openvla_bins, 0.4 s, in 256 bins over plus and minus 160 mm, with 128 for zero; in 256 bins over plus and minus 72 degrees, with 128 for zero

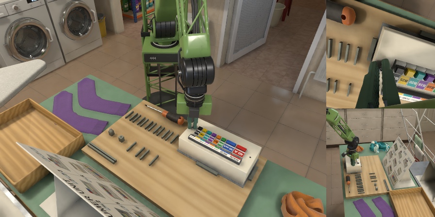R 104 71 869, 2 75 66, 100 4 -8, 8. Base. Camera 720, -3 -75 -66

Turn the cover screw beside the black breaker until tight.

129 127 128 129 167 162 43 128 128 128
